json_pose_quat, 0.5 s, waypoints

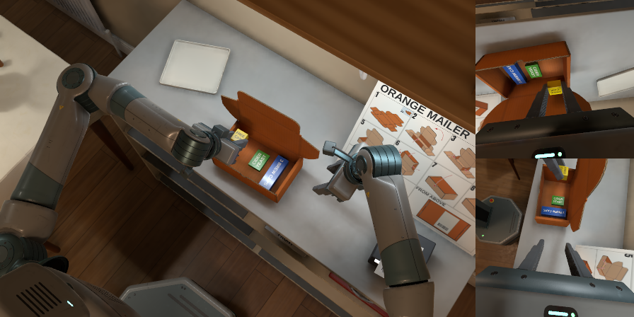R 658 -201 149, -1 38 -93, 100 2 0, 55. L 638 66 97, 55 2 -83, -3 100 0, 33. Base. Camera 263 -349 1263, 26 30 -92, 60 -80 -9
{"right": {"position": [0.658, -0.201, 0.149], "rotation": [0.137, -0.688, -0.699, -0.135], "gripper": 0.055}, "left": {"position": [0.638, 0.066, 0.097], "rotation": [0.289, -0.012, 0.957, 0.006], "gripper": 0.033}, "base": [0.000, 0.000, 0.000]}

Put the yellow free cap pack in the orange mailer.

{"right": {"position": [0.658, -0.200, 0.149], "rotation": [0.136, -0.688, -0.700, -0.135]}, "left": {"position": [0.641, 0.061, 0.025], "rotation": [0.291, -0.016, 0.957, 0.005], "gripper": 0.024}}
